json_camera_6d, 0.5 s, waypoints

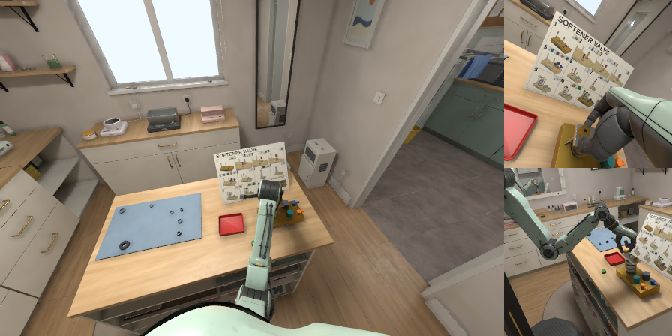R 57 168 859, 2 75 66, 10 -66 74, 10, tips 20 35 148, 21 75 150, 8 52 86, -14 48 75. Camera 860, -1 -75 -67
{"arm": {"position": [0.057, 0.168, 0.859], "rotation": [-0.995, -0.053, 0.084, 0.098, -0.660, 0.745], "gripper": 0.010, "thumb": [0.020, 0.035, 0.148], "index": [0.021, 0.075, 0.150], "middle": [0.008, 0.052, 0.086], "ring": [-0.014, 0.048, 0.075]}}

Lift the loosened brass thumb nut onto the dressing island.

{"arm": {"position": [0.056, 0.167, 0.859], "rotation": [-0.730, 0.461, -0.504, -0.683, -0.482, 0.548], "gripper": 0.000, "thumb": [0.021, 0.048, 0.145], "index": [0.023, 0.063, 0.146], "middle": [0.008, 0.053, 0.079], "ring": [-0.014, 0.049, 0.070]}}
